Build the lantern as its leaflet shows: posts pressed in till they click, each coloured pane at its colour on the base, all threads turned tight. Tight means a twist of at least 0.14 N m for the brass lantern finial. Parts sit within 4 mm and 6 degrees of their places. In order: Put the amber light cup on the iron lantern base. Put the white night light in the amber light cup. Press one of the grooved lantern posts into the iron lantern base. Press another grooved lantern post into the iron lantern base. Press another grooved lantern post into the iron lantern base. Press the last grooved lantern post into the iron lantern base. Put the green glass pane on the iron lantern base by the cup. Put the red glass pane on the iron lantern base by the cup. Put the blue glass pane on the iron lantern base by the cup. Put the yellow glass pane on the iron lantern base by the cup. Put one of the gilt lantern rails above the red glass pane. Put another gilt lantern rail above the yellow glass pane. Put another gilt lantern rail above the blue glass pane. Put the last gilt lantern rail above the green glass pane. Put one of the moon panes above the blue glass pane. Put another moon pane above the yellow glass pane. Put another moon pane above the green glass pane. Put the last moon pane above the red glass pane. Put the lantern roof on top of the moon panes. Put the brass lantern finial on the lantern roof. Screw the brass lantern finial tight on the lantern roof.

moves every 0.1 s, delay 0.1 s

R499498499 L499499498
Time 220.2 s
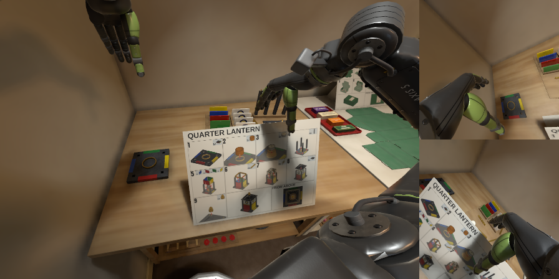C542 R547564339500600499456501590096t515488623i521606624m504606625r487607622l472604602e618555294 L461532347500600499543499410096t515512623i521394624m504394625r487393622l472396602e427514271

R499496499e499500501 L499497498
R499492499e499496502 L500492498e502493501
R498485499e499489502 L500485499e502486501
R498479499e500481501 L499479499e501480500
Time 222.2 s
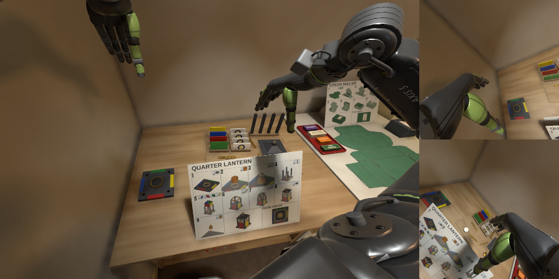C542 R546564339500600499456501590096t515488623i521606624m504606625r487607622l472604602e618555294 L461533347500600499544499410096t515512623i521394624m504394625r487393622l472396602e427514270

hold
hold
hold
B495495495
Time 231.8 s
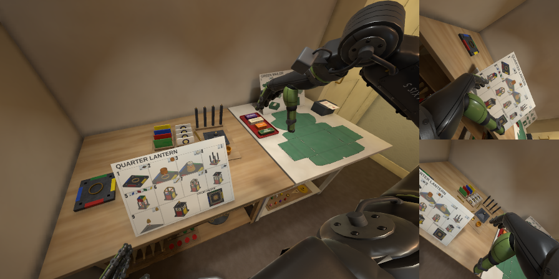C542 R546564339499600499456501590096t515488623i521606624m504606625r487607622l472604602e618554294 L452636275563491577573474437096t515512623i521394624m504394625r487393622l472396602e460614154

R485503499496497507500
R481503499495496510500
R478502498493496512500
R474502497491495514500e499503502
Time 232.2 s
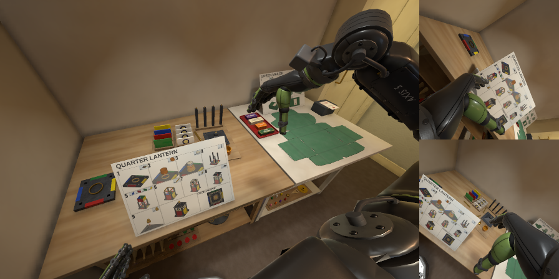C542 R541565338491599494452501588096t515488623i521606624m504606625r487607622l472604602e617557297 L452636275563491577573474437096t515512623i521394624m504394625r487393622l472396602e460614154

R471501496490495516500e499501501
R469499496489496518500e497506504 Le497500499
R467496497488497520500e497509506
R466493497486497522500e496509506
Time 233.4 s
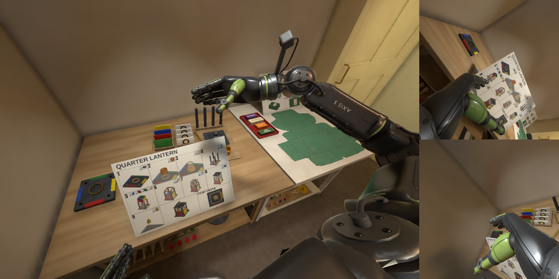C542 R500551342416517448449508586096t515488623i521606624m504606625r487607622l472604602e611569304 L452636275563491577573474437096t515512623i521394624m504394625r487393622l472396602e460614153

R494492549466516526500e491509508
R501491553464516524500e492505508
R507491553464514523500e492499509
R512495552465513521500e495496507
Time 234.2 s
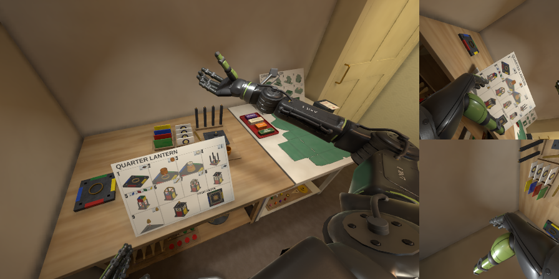C542 R505545389429433522458565564096t515488623i521606624m504606625r487607622l472604602e604572312 L452636274563491577573474437096t515512623i521394624m504394625r487393622l472396602e460614153

R507534543452509524500e486496513
R506543541449511526500e485492514
R506543532453512524500e486488513
R506543524455513522500
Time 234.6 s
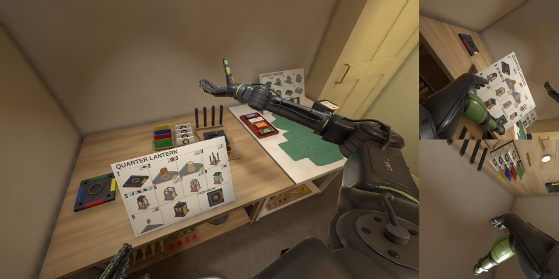C542 R510561411461448576436575519096t515488623i521606624m504606625r487607622l472604602e598569318 L452636274563491577573474437096t515512623i521394624m504394625r487393622l472396602e460614153

R505541517457513520500e487486511
R506540511458515520500e487486510
R506535505461517519500e488485509
R506531500462517517500e489483508
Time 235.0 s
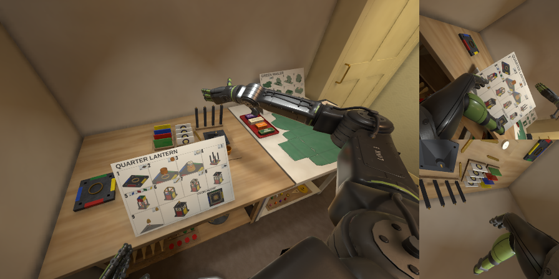C542 R514582420490499599415552492096t515488623i521606624m504606625r487607622l472604602e593564323 L452636274563491577573474437096t515512623i521394624m504394625r487393622l472396602e460614153

R506527496465517516500e489483507 Le500501500
R506520493467519516500e490483505
R506515491469519514500e489482505
R505509489471519513500e490482504
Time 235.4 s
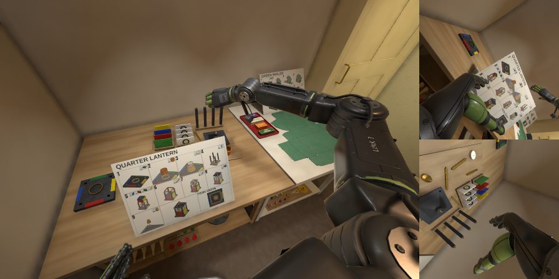C542 R519597419510551586403524497096t515488623i521606624m504606625r487607622l472604602e588556326 L452636274563491577573474437096t515512623i521394624m504394625r487393622l472396602e460614153

R505504488473519513500e492485503
R504499488476518512500e493484502
R504497489478517511500e493482501
R503494489479516510500e493483500
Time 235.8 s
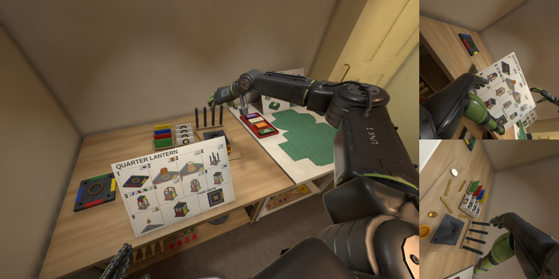C542 R522601413516582554402507519096t515488623i521606624m504606625r487607622l472604602e584549327 L452636274563491577573474437096t515512623i521394624m504394625r487393622l472396602e460614153

R502490490481515510500e494485500
R502488491484515509500e496487499
R501487492486514508500e496487499
R501488493487511507500e495488499
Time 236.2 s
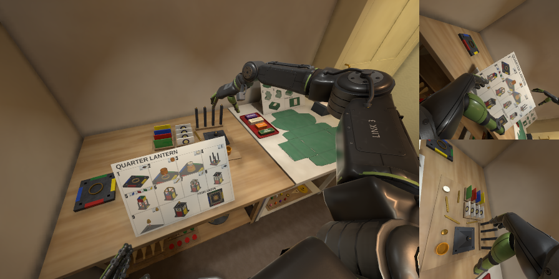C542 R523598408512596525409501541096t515488623i521606624m504606625r487607622l472604602e582542327 L452636274563491577573474437096t515512623i521394624m504394625r487393622l472396602e460614153

R500487494489510506500e496490499
R499488494491509505500e498492498
R500489495493507505500e499492498
R500491496494505504500
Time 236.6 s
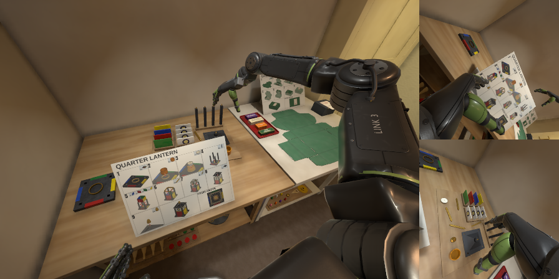C542 R523593405504600507417500555096t515488623i521606624m504606625r487607622l472604602e581537326 L452636274563491577573474437096t515512623i521394624m504394625r487393622l472396602e460614153

R499493497496504502500
R499495498498503501500
hold
hold
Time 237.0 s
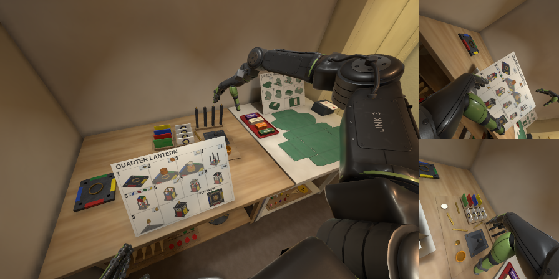C542 R523591404500600500420500561096t515488623i521606624m504606625r487607622l472604602e580536326 L452636274563491577573474437096t515512623i521394624m504394625r487393622l472396602e460614153

R499499499500500500500
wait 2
Rr500498500
Ri501500500m501500500r500475500l501490505
Ri502500500m502500500r501445484l504460505
Rr502440459l507438484
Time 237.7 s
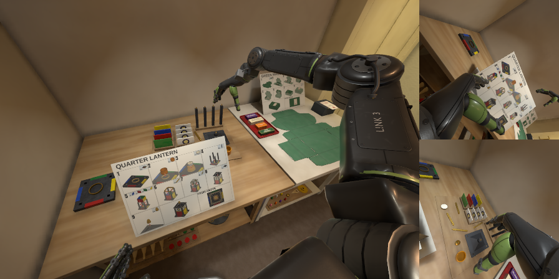C542 R523591404500600500421500561096t515488623i522606624m504606625r487592622l472599605e580536326 L452636274563491577573474437096t515512623i521394624m504394625r487393622l472396602e460614153

Ri502500500r502461446l506447457
Rr501486461l503474456
Rl500497472
Rr501500495l500500492
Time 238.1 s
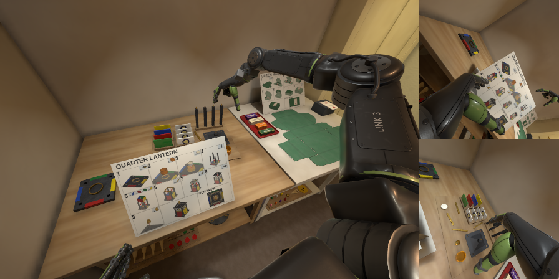C542 R523591404500600500421500561096t515488623i524605624m506606625r489540569l479538566e580536326 L452636274563491577573474437096t515512623i521394624m504394625r487393622l472396602e460614153

R500500499t500506501i500491501m500493500l501501496
R501507499t500512501i500485501m500488500
R502515500t500513501i500486501m500488500e504513502
R503524501t500513500i500490500m500488500l500500499e506522503
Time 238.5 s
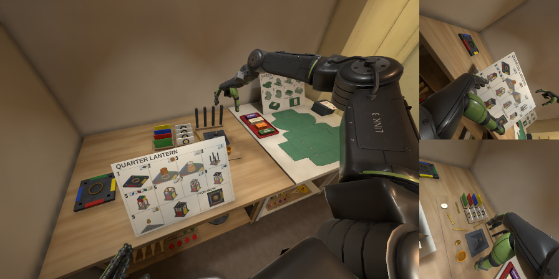C542 R523593404500600500420500561084t515496624i524594626m506598625r490540566l479539560e581537326 L452636274563491577573474437096t515512623i521394624m504394625r487393622l472396602e460614153

R504533502t500505500i500496500m500495500e504523504
R505540503t500505500i500498500m500495500e501521504
R506545503t500505500i500499500m500499500e499520504
R506548502t500510500i500497500m500496500r500500499l500500498e497522505
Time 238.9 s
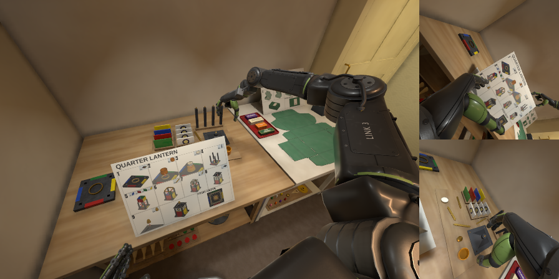C542 R525609405500600500420500561068t515505624i524588626m506589625r491540566l479539560e582546328 L452636274563492577573474437096t515512623i521394624m504394625r487393622l472396602e460614153

R506547503t500503500i500499500m500498500r499500500l501500500e495524505
R506548503500501500500t500498500l500500501e494528505
R506548503i500501500r500500501l500500501e492527503
R506547503
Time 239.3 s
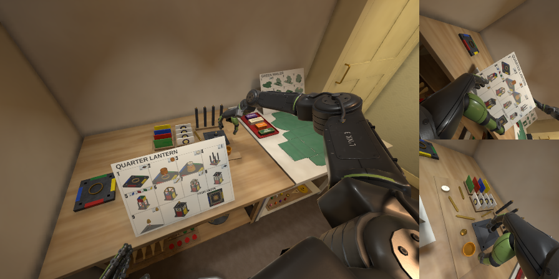C542 R528631407500600499421500561063t515509624i524586626m506587625r490540566l479539560e580557330 L452636274563491577573474437096t515512623i521394624m504394625r487393622l472396602e460614153

R505544503
R505538502t500499500
R504531501
R502521500
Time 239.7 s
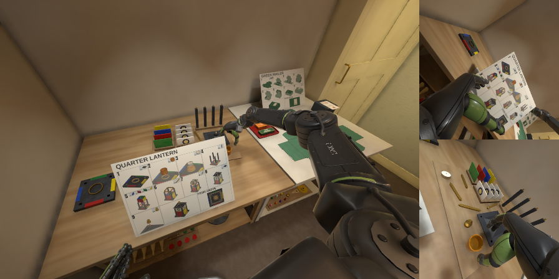C542 R531650408500600499421500561065t515507624i524586626m506587625r490540566l479539560e575570331 L452636274563492577573474437096t515512623i521394624m504394625r487393622l472396602e460614153

R502513500
R501506500
R500501499
hold
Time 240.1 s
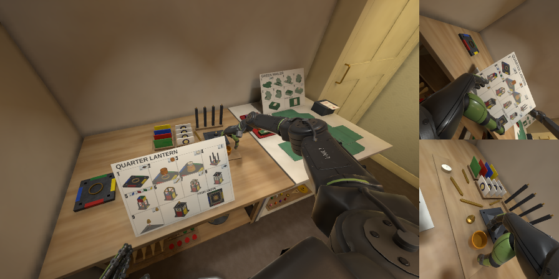C542 R532655409500600499421500561065t515507624i524586626m506587625r490540566l479539560e572575331 L452636274563492577573474437096t515512623i521394624m504394625r487393622l472396602e460614153

hold
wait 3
R500497499
hold
hold
